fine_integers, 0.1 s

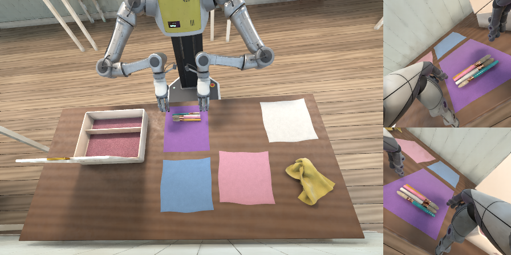R 520 -108 97, 0 0 -100, 100 0 0, 104, tips 9 -10 133, 25 111 135, 6 112 135, -11 112 131. L 521 91 82, 0 0 -100, -100 0 0, 103, tips 9 9 133, 25 -108 136, 7 -112 135, -11 -112 131. Base. Camera 1143 103 999, -44 -7 -89, 1 100 -9
51956,-10829,9729,-22191,-22175,-17,10370,877,-990,13309,2479,11132,13512,647,11195,13528,-1134,11212,13131,52117,9098,8182,22190,-22236,-40,10340,887,924,13322,2450,-10836,13609,670,-11236,13544,-1140,-11174,13138,0,0,0

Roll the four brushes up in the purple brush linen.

51877,-10850,9348,-22187,-22180,-15,9910,875,-601,13356,2481,10895,13511,647,10932,13528,-1135,11022,13131,52099,9205,7982,22195,-22239,-50,9798,981,472,13401,2450,-10839,13558,669,-10826,13543,-1140,-10875,13138,7,27,0
